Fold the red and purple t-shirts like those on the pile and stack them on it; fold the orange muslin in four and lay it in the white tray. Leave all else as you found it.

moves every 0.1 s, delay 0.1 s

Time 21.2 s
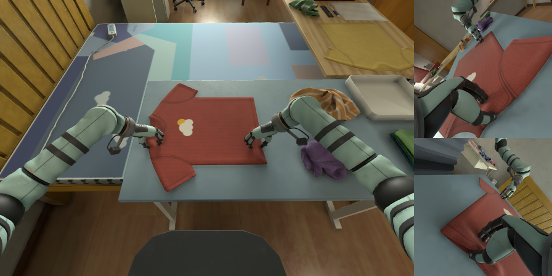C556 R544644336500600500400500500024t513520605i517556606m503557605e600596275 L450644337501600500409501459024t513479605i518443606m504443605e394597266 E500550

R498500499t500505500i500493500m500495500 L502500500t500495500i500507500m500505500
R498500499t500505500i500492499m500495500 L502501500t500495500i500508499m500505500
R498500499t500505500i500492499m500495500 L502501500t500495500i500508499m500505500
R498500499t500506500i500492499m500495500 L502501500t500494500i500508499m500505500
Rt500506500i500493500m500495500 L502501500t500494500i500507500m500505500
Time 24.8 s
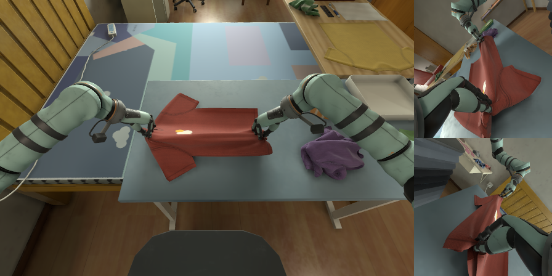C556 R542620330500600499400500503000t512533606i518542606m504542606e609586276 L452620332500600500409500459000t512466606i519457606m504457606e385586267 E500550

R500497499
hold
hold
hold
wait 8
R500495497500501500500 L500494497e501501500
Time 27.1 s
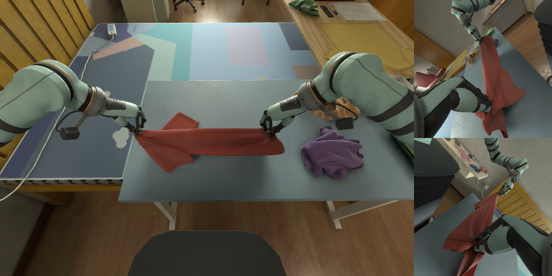C556 R542597319500600500400500508000t512533606i518542606m504542606e618573274 L452598319500600501409500459000t511465606i519459605m504457606e377571265 E500550

R500473485500502500500 L499473484
R500473485500502500500 L499473485e495484499
R500473485499502501500 L500473484
R500473485499502501500 L500474484
R500473485500502500500 L500474484
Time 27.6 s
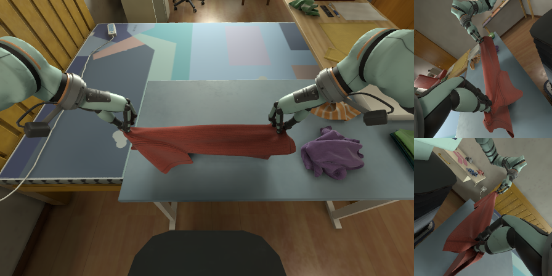C556 R542583311500600500401500512000t512533606i518542606m504542606e622563272 L452584311500600501409500459000t511464605i519459605m504456606e373561263 E500550

R500473485500502500500 L500473484
R500474484499503500500 L499473484
R501474484499503500500 L499474483
R501473484500502500500 L500474483
R500473484500502500500 L500474483
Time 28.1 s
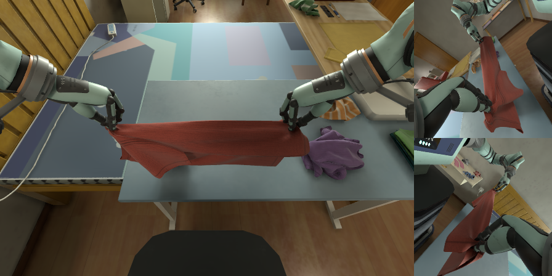C556 R542569303500600500401500516000t511533606i518542606m504542606e625551270 L452570303500600501409500459000t510464605i519460605m504456607e370549260 E500550

R500474484500503500500 L500474484
R500476485 L500476485e499486496
R500480487499502501500 L499480487
R500484491 L499485490
R500488493500501500500 L500489493
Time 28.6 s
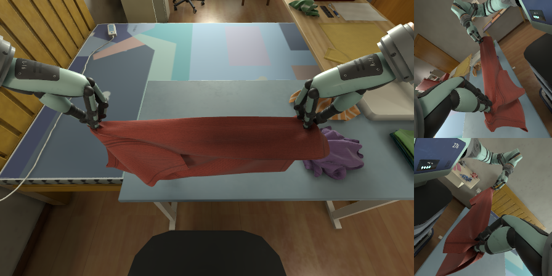C556 R542558296500600499402500520000t511533606i518542605m504542606e627542267 L452559296500600500409500459000t510464605i519460605m504456607e369541257 E500550

L500493496
L500497498
hold
hold
hold
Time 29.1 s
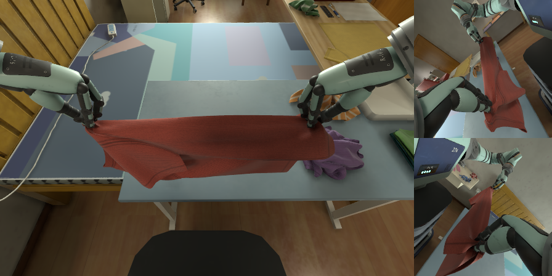C556 R542557296500600499402500521000t511533606i518542605m504542606e627541266 L452558295500600500409500459000t510464605i519460605m504456607e369540256 E500550

hold
hold
hold
R501500502 L500501502
R501503506e498507505 L500504506
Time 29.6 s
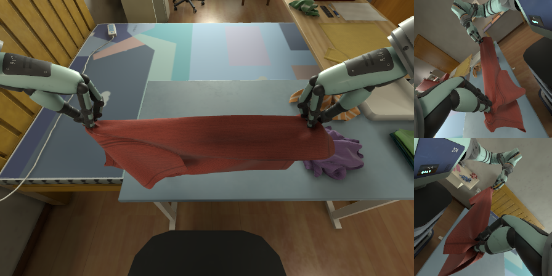C556 R542558296500600499402500521000t511533606i518542605m504542606e627541267 L452558295500600500409500459000t510464605i519460605m504456607e369540257 E500550

R500507511e496512509 L500507511
R500510515 L500509515
R501513518 L500512518i496520489
R501515519 L500515519
R500516519 L500516519
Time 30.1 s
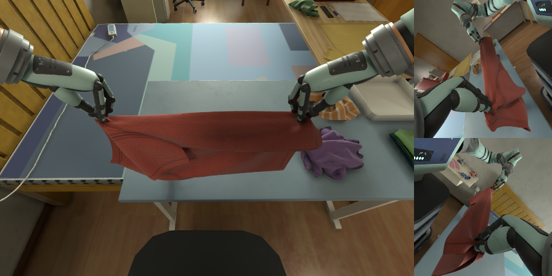C556 R542564305500600499402500521000t511533606i518542605m504542606e624549271 L452565304500600500409500459000t510464605i518461604m504456607e371547263 E500550

R500517519 L500517519
R500517518 L499517519
R500518518 L499518518
R501519518 L500519518
R501519517 L500518518
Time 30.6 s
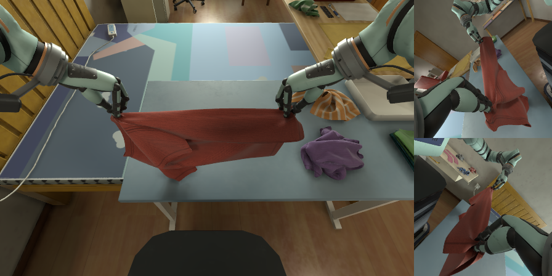C556 R542575316500600499402500521000t511533606i518542605m504542606e621557275 L452575315500600500409500459000t510464605i518461604m504456607e374556268 E500550

R500518517 L500518518501500501500e509520510
R500518517 L500518518
R500518518 L500519518
R500518518 L500518517
R501519517 L500518517
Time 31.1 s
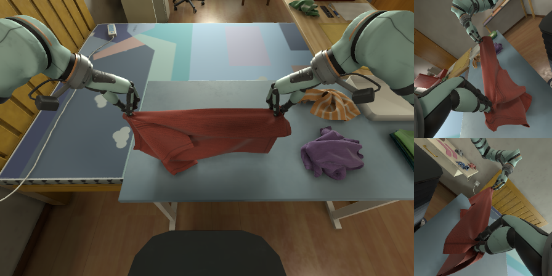C556 R542586326500600499402500521000t511533606i518542605m504542606e617565279 L452586326500600500409500459000t510464605i518461604m504456607e379565272 E500550

R501518517 L500518518
R500518517 L500518518
R500519518e488517507 L500518518
R501519518 L500518518
R500518517 L500518517
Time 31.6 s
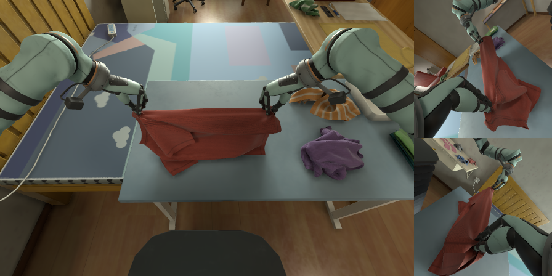C556 R542597336500600499402500521000t511533606i518542605m504542606e611573282 L452597336500600500409500459000t510464605i518461604m504456607e384572276 E500550

R500518517 L500518517501500500500
R500518517 L500518517
R500518517502500500500 L500518517502500500500
R500518517503500500500 L500518518
R501519517 L500519517502500500500
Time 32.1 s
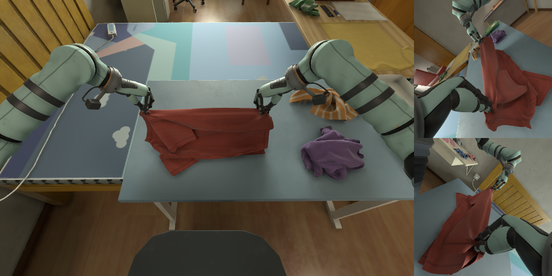C556 R542608346500600500402499520000t511533606i518542605m504542606e605578285 L452608346500600501408500460000t510464605i518461604m504456607e391579279 E500550

R501519517502500499500 L500519517503499500500
R500518517 L500518517
R500517517502501500500 L500518518502500501500
R500518518503501500500 L500518518502500501500
R501518518503500500500 L500517518503500500500
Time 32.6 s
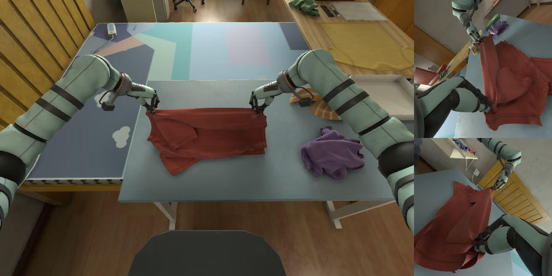C556 R542619357500600503402499521000t511533606i518542605m504542606e597583288 L452619357500600503409501460000t510464605i518461604m504456607e398584283 E500550

R501517518503500500500 L500516518
R500517518 L500516518503500500500
R500517519503500499500 L500516519503500500500
R500516519504501500500 L500516519504499500500
R500514516503501500500 L500515517
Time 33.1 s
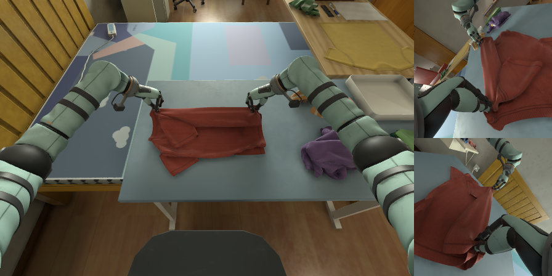C556 R542630367500600507402498520000t511533606i518542605m503542606e587584293 L452630367501600508409504460000t510464605i518461604m504456607e407587287 E500550

R500511514503500500500 L500512514503500501500
R501508511 L500507511
R501505507502501499500 L500504507
L500501503
hold
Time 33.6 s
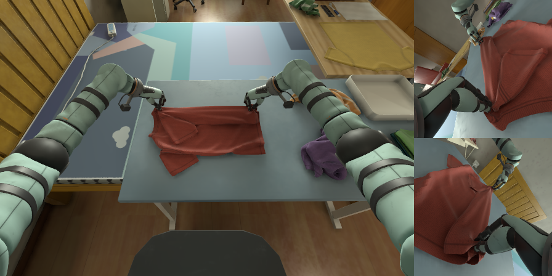C556 R542635373500600510402498521000t511533606i518542605m503542606e580583296 L452635373500600510408504460000t510464605i518461604m504456607e414586291 E500550

R500498499
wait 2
R500498498
hold
L500498499501500500500
hold
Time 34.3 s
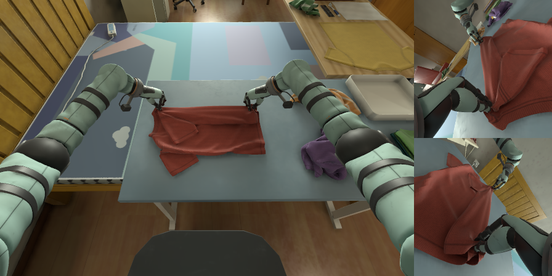C556 R542635373500600510402498521000t511533606i518542605m503542606e580583296 L452635373500599510408504460000t510464605i518461604m504456607e413586291 E500550

R500498500 L499499500
R500499501501500500500 L499499501501500500500
R500501502502500500500 L500500503502500500500
R500502504503500500500 L500501505503500500500
R501502506504500500500 L500502506504500500500
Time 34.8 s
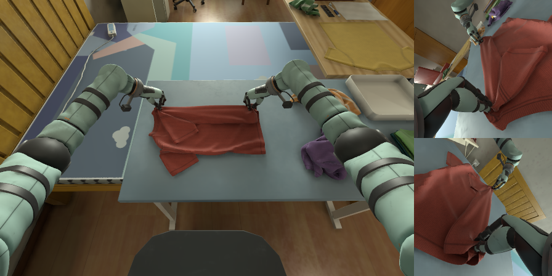C556 R542636375500599512402497521000t511533606i518542605m503542606e578583297 L452635375500599513408505460000t510464605i518461604m504456607e415586291 E500550

R501503507505500500500 L500503507505500500500
R500503508505500500500 L500503507505499500500
R500502508505500500500 L500503507505499501500
R501503507506500499500 L500503508506500500500
R500504506506500499500 L500503508506500500500
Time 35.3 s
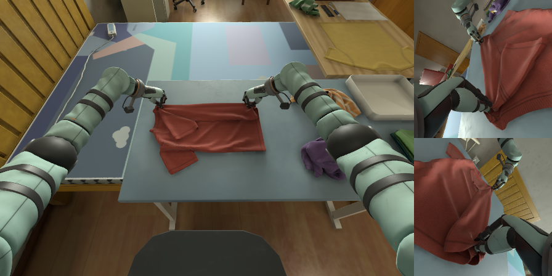C556 R542638380500598520402495520000t511533606i518542605m503542606e574582298 L452638380500598521409508460000t510464605i518461605m504456607e418587292 E500550

R500504506506500500500 L500503507506500500500
R500502505505501500500 L500502506506500500500
R500501503504501500500 L500502503504500500500
R500500502504500500500 L500501502503500501500
R500499500
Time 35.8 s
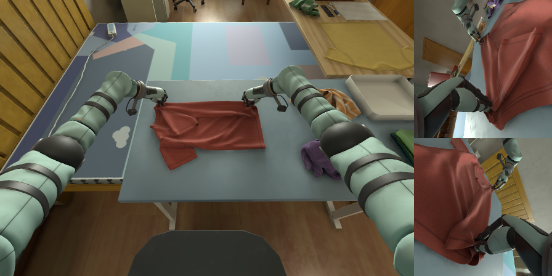C556 R542641384500596529402494520000t511533606i518542605m503542606e571582299 L452640384500595530409512461000t510463605i518461604m504455607e421587293 E500550

L500499499501500500500
hold
L500498498
hold
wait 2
R501497497 L500497497
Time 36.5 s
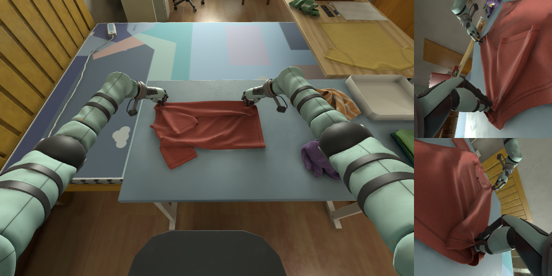C556 R542641384500595530402494520000t511533606i518542605m503542606e571582299 L452641385500595531409512462000t510463605i518461604m504455607e421587293 E500550

hold
hold
hold
Rt504527487i497484492m500493495 Lt506474488i498513493m500511494
Rt502508496i499500499m500505499 Lt504495497i500498499m500497498
Rt502489499i500515501m500515500 Lt503513500i501481502m500491498
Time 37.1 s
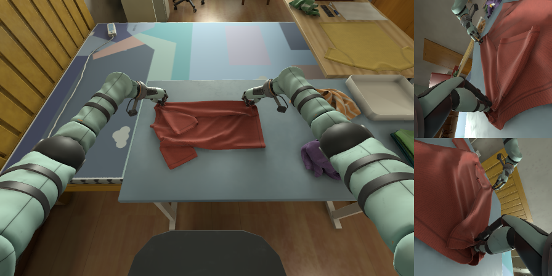C556 R542641384500595530402494520000t511533605i519543606m502544605e572582299 L452641384500595531409512462000t509463605i518460605m503454607e421588293 E500550

Rt502484499i500519500m501519500 Lt504519500i500478501m501486499
Rt502480499i499518499m501517499 Lt505523499i499478499m501486498
Rt500488500m501508500 Lt502514499i499489499m500490500
Rt500496500i499504500m500502500 Lt500506500i500497500m500496500
hold
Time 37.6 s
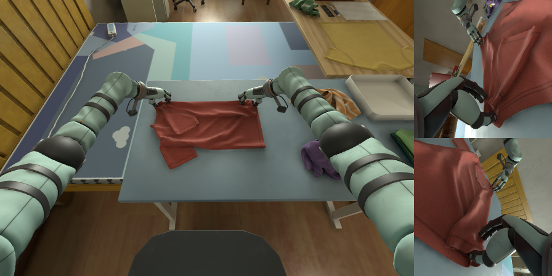C556 R542641384500595530402494520035t513516604i517563605m504563605e572582299 L452641384500595531409512462034t513484604i518436605m504438605e421588293 E500550

R500497497i500499500 Lt499499500i500502500
hold
L500497499t500499500
R501497497 L499497498
L499497498
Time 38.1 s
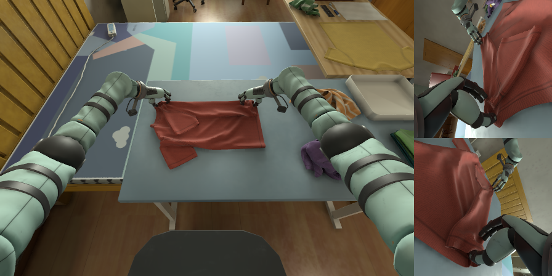C556 R542641384500595530402494520033t513517604i517562605m503562605e572582298 L452640384500595531409512462032t513483604i518439605m504438605e421588293 E500550

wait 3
R500497498
hold
hold
R501492497499501500500 L499492498500499500500
R501485497499502501500 L499485498499498499500
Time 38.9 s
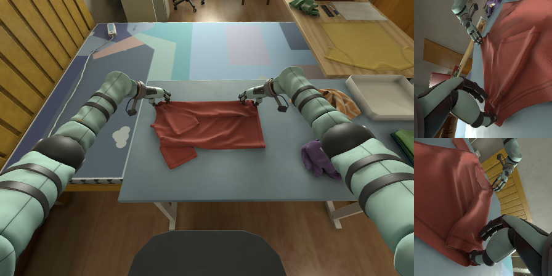C556 R543639384500596530402494520033t513517604i517562605m503562605e573582298 L451639384500595531409512461032t513483605i518439605m504438605e420587292 E500550

R502478497498504501500 L499478497497496499500
R502474496497505501500 L499474496496495499500
R502473495496507502500 L500474495496493498500
R502477494496508503500 L500476494496492498500
R502483492496510503500 L501480492496490498500
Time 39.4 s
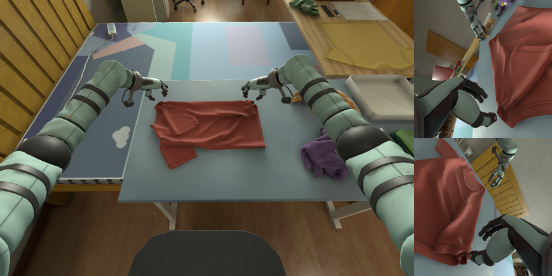C556 R544628383500597524405493531033t513517604i517562605m503562605e582582296 L451627383499597524414512450032t513483605i518439605m504438605e413585291 E500550

R502487489496513502500 L503484488497488497500
R502488485496514502500 L504486483497487497500
R501490482497514503500 L506487479497487497500
R501491479497514503500 L507489476496487497500
R501492477496514503500 L508490474496486498500
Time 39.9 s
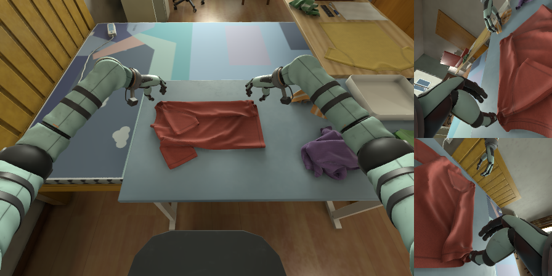C556 R545622374502598517417492555033t513517604i517562605m503562605e593585289 L454621373499598518429512430032t513483605i518439605m504438605e404587285 E500550

R501493476496514503500 L509491472496486498500
R501494476497514503500 L510493471496487497500
R501495476497514503500 L509494471497487497500
R500496476496514502500 L510495471497487497500e499511490
R500497478496514502500 L510497471496487498500
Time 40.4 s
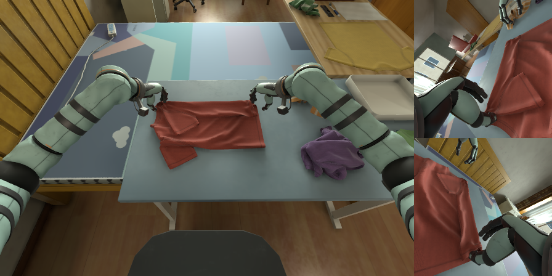C556 R545620362501599511435492576033t513517604i517562605m503562605e603587281 L459617358499599512450510414032t513483605i518439605m504438605e400591279 E500550

R500498480497514502500 L509498472496486498500
R500498480497514502500 L509499474497486499500
R500499480497515501500 L510500474497486499500
R500500481498515501500 L510502473497485499500
R500501481498514501500 L511503472498485499500
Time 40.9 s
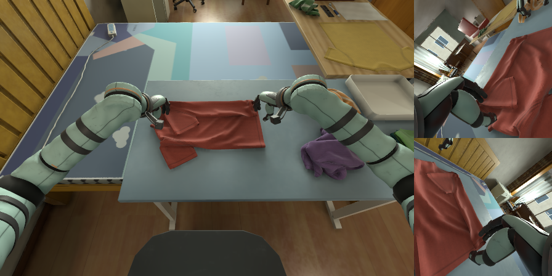C556 R545620351500600506459494591033t513517604i517562605m503562605e606590275 L464618343500600507475506403032t513483605i518439605m504438605e402597274 E500550

R500502480497514500500 L511504471498485500500
R499502481497515500500 L511505471498485500500
R499504481498515500500 L512507471497486500500
R499504481498514500500 L513508471497486500500
R500504483498513500500 L512508473498487500500
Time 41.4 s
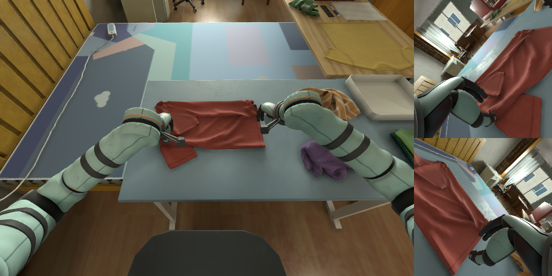C556 R545622341501600502486498599033t513517604i517562605m503562605e605594271 L470622328499600503503503400032t513483605i518439605m504438605e412608269 E500550

R500504485498511501500 L510507476498489500500
R499503488498508500500 L508506482498492500500
R499502492499506500500 L505504487499494500500
R499501496 L502502493
hold
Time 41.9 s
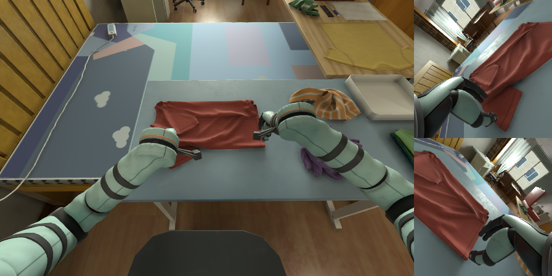C556 R545624336499600500500500600033t513517604i517562605m503562605e604597269 L474625320500600501517501401032t513483605i518439605m504438605e421615262 E500550

hold
hold
R500498499
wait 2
R499499500 L500499500
hold
L499499499
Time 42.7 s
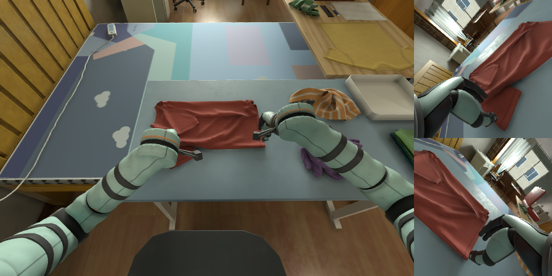C556 R545625336500600499500501600033t513517604i517562605m503562605e604597269 L474625320500600501517501401032t513483605i518439605m504438605e421615263 E500550

hold
hold
R500500499t500499500i500501500 L499501499t500502500i500498500m500498500
R500503499 L499503498500499500500
R501506500 L499506497
R501509500 L499508497
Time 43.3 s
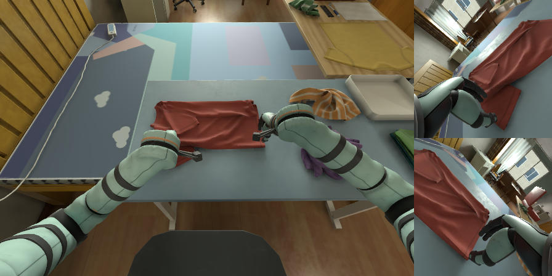C556 R545626336500600499500501600034t513516604i517562605m503562605e604598268 L474627319500600501518501402035t513484605i518437605m504437605e420615262 E500550

R501511500 L499511497500499500500
R501512500 L499512497
R501512500 L499513497e491497499
R501513499 L499513497500499500500e491497499
R500513499 L499513497
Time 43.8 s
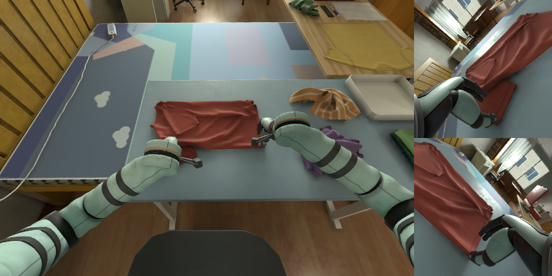C556 R546634337500600499500501600034t513516604i517563605m503562605e603600266 L474634318499600500519501402036t513485605i518437605m504436605e416615260 E500550

R500513499 L499513498500499500500
R501513499 L499513499
R500513499 L500513499
R500511499 L500512499
R500509499 L499509499
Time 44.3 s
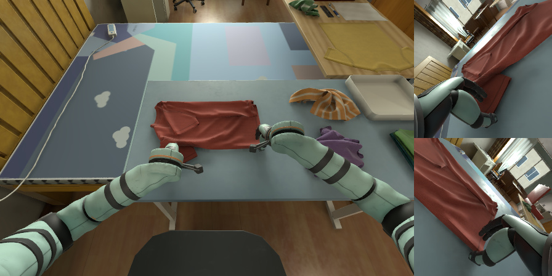C556 R546642337500600499500501600034t513516604i517563605m503562605e603602264 L473642318499600500520501402036t513485605i518437605m504436605e414614259 E500550

R500507499 L499506499
R499504499 L500504499
R499501499 L500502499
Rm500501500
hold
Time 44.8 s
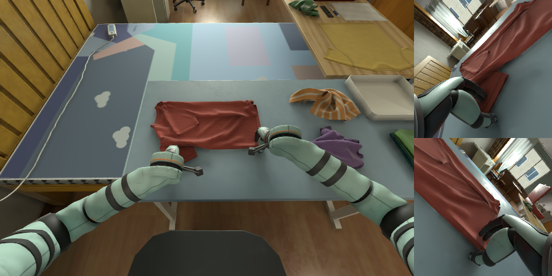C556 R546644337500600500500500600034t513516604i517563605m503562605e602603264 L473645318499600501520501402036t513485605i518437605m504436605e414614259 E500550

hold
R500499500t500505500i500496500m500495500 L500500500t500495500i500504500m500505500
R500499501
Ri500496500 L499500501t500495500i500504500
R499499500t500504500i500496500m500495500 Lt500495500i500504500m500504500
R500499500t500504500i500496500m500495500 L500500500t500496500m500504500
R500499500i500496500 L500500500t500496500i500503501m500504501
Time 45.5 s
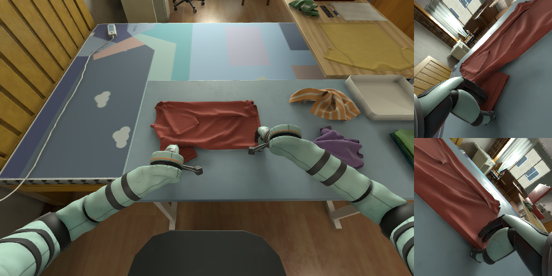C556 R546644337500600500500500600023t513521604i517558605m503557605e602603264 L473645319499600501520501402025t513479605i518441605m504442605e413614260 E500550

R500499501t499504500i500496500m500495500 L499500500t500496500i500504500m500504500
Rt499504500i500496500m500495500 L499500500t500496500i500504500m500504500
Ri500496500 L500501500t500496500i500505500m500505500
R499499500t500504500i500496500m500495500 L500501500t500496500i500504500m500505500
Rt500504500i500496500m500495500 L500500500t500495500i500504500m500505500
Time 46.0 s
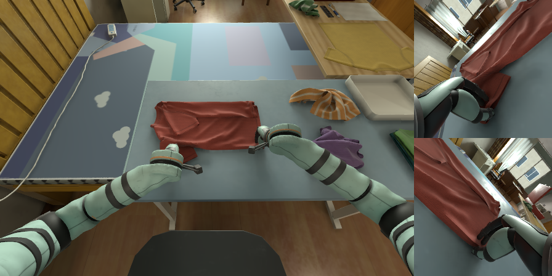C556 R546644338500600500500500600012t512526604i517552605m503550605e602603264 L473644320499600501520501402014t513473605i518446605m504448605e414614260 E500550

R500499500t500504500i500496500m500495500 L499501500t500495500i500505500m500505500e498498504
Rt500505500i500496500m500495500 Lt500495500m500505500e498498503
Rt500505500i500496500m500495500 Lt499495500i500504500m500505500
Rt500505500i500495500m500495500 Lt499494500i500505500m500505500
Rt500506500i500495500m500494500 Lt499494500i500505500m500505500
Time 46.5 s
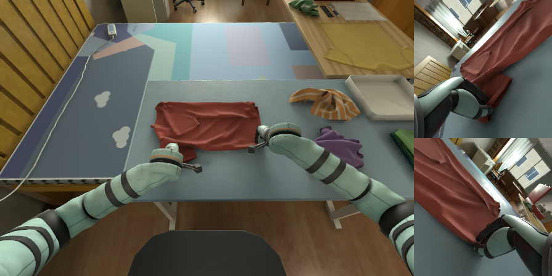C556 R546644338500600500500500600002t513531605i517547605m503544606e602603265 L473644320499600501520501402003t513468605i518452605m504453606e413613261 E500550

R500500500t500507499i500494499m500494499 Lt499493499i500505500m500501500
Ri500494498m500498499 Lt500492498i500506499
Ri500497499m501497498 Lt500496498i500507498
Rt501517494i499491497m501493497 Lt501486495i499509497m500505498
Rt503528488i498484493m501489495 Lt502475489i498515493m500509496
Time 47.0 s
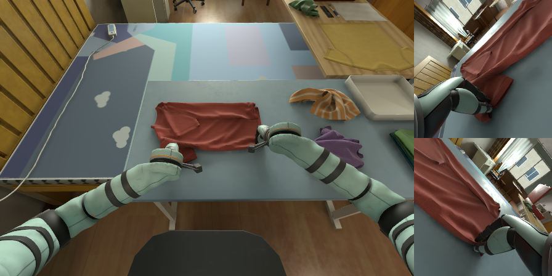C556 R546644339500600500500500600000t513531606i518544606m503542606e602603265 L473644320499600501520501402000t513467606i518456606m503454606e413613261 E500550

Rt504534482i498479489m501487493 L501501499t504466482i498520489m501511494
Lm501509495
Lt504467483i495518490
Li497519490
hold
